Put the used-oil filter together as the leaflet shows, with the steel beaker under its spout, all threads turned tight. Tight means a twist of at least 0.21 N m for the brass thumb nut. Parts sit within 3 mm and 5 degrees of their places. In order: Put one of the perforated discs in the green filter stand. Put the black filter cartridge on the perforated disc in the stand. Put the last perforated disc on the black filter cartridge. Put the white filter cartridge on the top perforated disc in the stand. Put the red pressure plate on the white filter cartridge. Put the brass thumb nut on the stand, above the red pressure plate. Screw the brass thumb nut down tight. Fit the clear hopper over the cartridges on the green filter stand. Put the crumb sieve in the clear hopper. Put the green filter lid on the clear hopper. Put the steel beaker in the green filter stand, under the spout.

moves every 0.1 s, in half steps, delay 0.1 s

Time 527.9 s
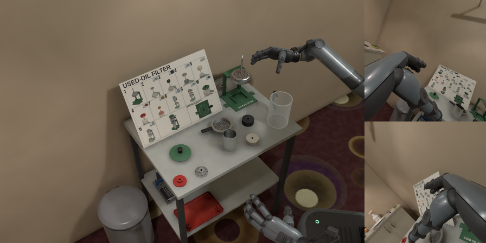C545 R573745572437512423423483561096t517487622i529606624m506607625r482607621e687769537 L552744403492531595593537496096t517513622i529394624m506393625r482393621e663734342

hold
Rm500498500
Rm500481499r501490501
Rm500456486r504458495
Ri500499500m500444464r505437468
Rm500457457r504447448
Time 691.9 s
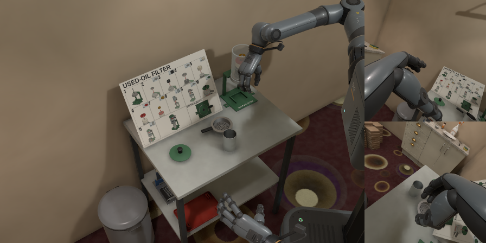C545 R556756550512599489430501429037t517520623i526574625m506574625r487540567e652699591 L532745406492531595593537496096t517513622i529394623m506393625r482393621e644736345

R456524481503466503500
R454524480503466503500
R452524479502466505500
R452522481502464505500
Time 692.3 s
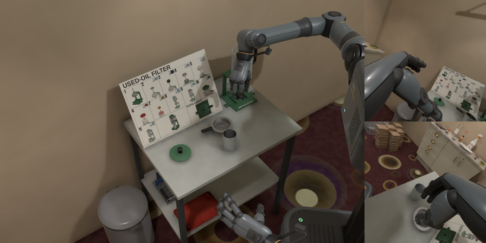C545 R547761545512599494451500413037t517520623i526574625m506574625r487540567e637714591 L532745406492531595593537496096t517513622i529394623m506393625r482393621e644736345

R450522485502464505500
R449522487502466505500
R447522486502466505500
R447522486502464505500
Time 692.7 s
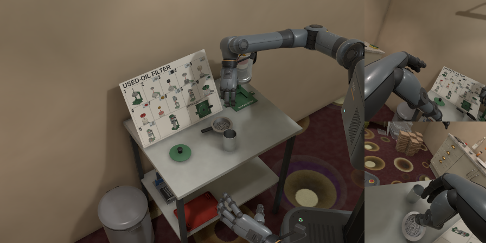C545 R535767542509600498477500403037t517520623i526574625m506574625r487540567e620723585 L532745406492531595593537496096t517513622i529394623m506393625r482393621e644736345

R446524488502464505500
R446526489501466507500
R447532492499466506500
R448536495500466504500
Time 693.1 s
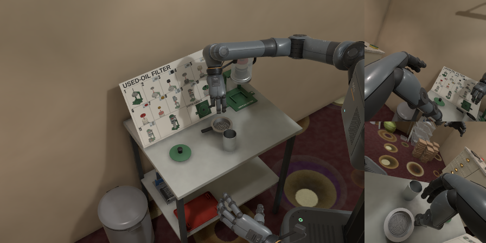C545 R523772539505600501505500400037t517520623i526574625m506574625r487540567e603727575 L532745406492531595593537496096t517513622i529394623m506393625r482393621e644736345

R450544494500466504500
R457552494499466506500
R472552499499470506500
R487546501500478504500
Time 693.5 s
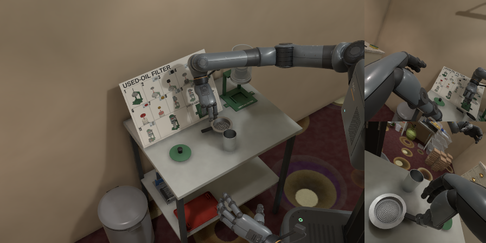C545 R512782537502600500531500405037t517520623i526574625m506574625r487540567e588726560 L532745406492531595593537496096t517513622i529394623m506393625r482393621e644736345

R497528503501488503500
hold
hold
R500500500
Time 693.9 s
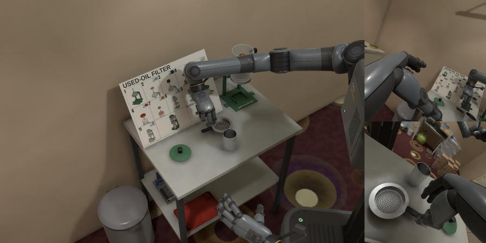C545 R511788537500600500541500409037t517520623i526574625m506574625r487540567e583726554 L532745406492531595593537496096t517513622i529394623m506393625r482393621e644736345

R500502500
R499518497
R499536497
R499548497
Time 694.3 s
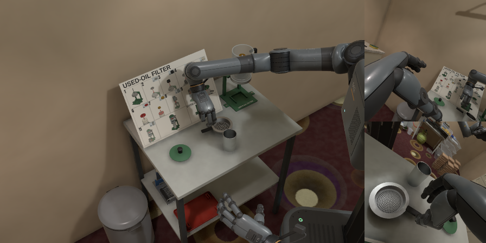C545 R511790537500600500541500409037t517520623i526574625m506574625r487540567e583727553 L532745406492531595593537496096t517513622i529394623m506393625r482393621e644736345

R499552497
R499544497
R500530500
R500514500
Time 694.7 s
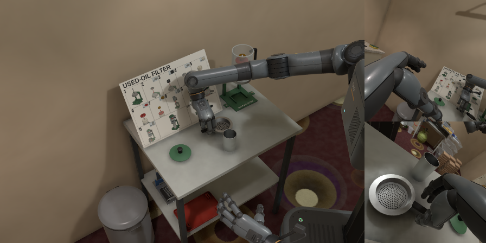C545 R510800536500600500541500409037t517520623i526574625m506574625r487540567e580728547 L532745406492531595593537496096t517513622i529394623m506393625r482393621e644736345

R500504500
hold
hold
Rt499502500i500498500m500498500
Rt499505500i500495500m500495500
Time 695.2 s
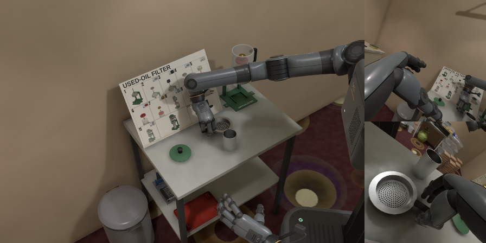C545 R510802536500600500541500409037t517520623i526574625m506574625r487540567e580728545 L532745406492531595593537496096t517513622i529394623m506393625r482393621e644736345

R500500500500498500500
Rt500504500i500495500m500495500
R500498500t500504500i500495500m500495500
Rt500504500i500495500m500495500
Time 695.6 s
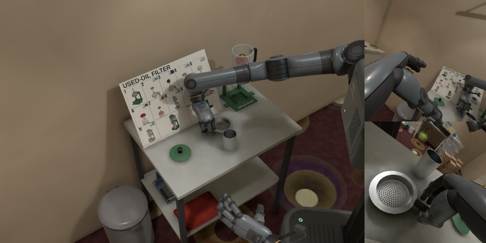C545 R510802536500600500542500409027t517525623i525569625m506568625r487540567e579728544 L532745406492531595593537496096t517513622i529394623m506393625r482393621e644736345

Rt500504500i500495500m500495500
Rt500504500i500495500m500495500
Rt500504500i500495500m500495500
Rt500504500i500495500m500495500
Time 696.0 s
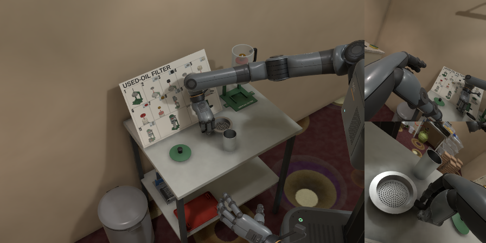C545 R510802536500600500542500409016t517529624i525562625m506562625r487540567e579728544 L532745406492531595593537496096t517513622i529394623m506393625r482393621e644736345

Rt500502500i499495500m500495500
Rt501506499i500497499m500497499
Rt502521493i499491496m500491495r500500498
Rt504534485i499485493m500486492r500500497
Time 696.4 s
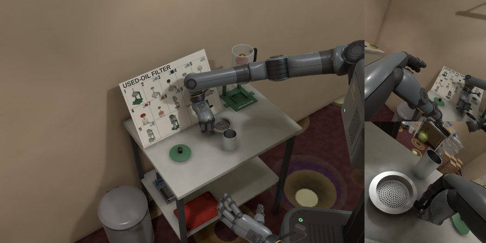C545 R510802536500600500542500409012t517530624i525559625m506559625r487540567e579728544 L532745406492531595593537496096t517513622i529394623m506393625r482393621e644736345

Rt505538481i499482492m500483490
Rt506538481i498480492m500482490r500500497
R500496500t506537482r500500497
R500488500
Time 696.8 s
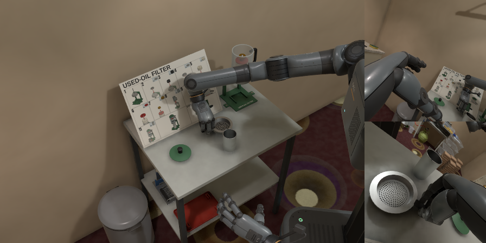C545 R510802536500600500542500409009t516533623i525559624m506559624r487540563e579728544 L532745406492531595593537496096t517513622i529394623m506393625r482393621e644736345

R500480500r500500497
R500474500
R502472501
R502474501r500501497
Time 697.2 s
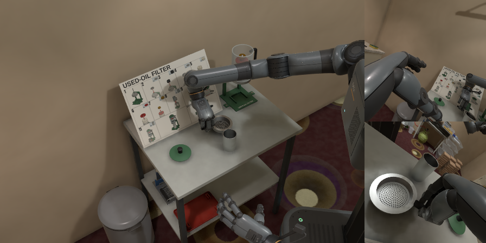C545 R510797536500600500542500409009t516533623i525559625m506559624r487540560e581728548 L532745406492531595593537496096t517513622i529394623m506393625r482393621e644736345

R500480500
R500488500
hold
Rr500501499
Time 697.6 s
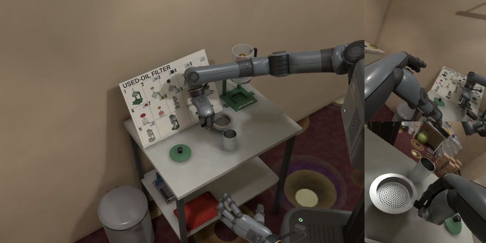C545 R510794536500600500542500409009t516533623i525559625m506559624r487541557e582728551 L532745406492531595593537496096t517513622i529394623m506393625r482393621e644736345

hold
R500498500500502500500
R504480500500510500500e513498530
R508458501500518500500e530498550
R519442506501526498500e546500564
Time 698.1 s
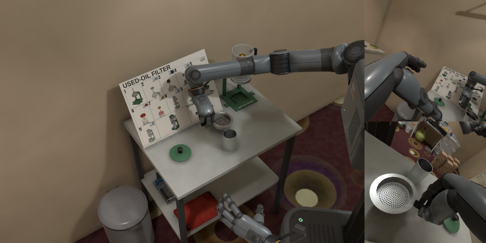C545 R511791536500600501537501407009t516533623i525559625m506559624r486542556e584728554 L532745406492531595593537496096t517513622i529394623m506393625r482393621e644736345

R528434506499532497500e557500570
R533432505498534499500
R534432506498534499500
R534436506498534499500
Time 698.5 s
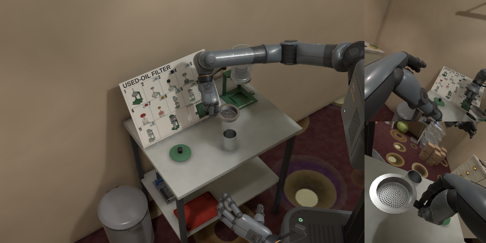C545 R517777538500600501514501401009t516533623i525559625m506559624r486542556e596728568 L532745406492531595593537496096t517513622i529394623m506393625r482393621e644736345

R534440506499536497500
R535442509499536497500
R535442509498536499500
R535446509498534499500
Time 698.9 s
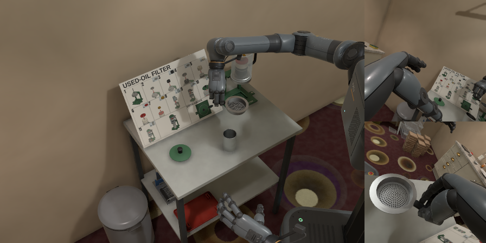C545 R525764540501600500486500401009t516533623i525559625m506559624r486542556e609725579 L532745406492531595593537496096t517513622i529394623m506393625r482393621e643736345

R535448511498534499500
R532448512499536497500
R532448512499536497500e554456526
R534450513498534499500
